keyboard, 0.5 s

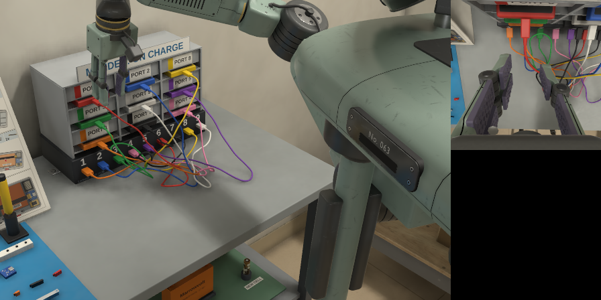R -224 494 1041, -14 98 15, 73 0 69, 35. Base. Camera 737, 1 52 85, 100 -2 0

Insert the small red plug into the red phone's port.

> d108 r24 s27 k3 e1 l3 z62
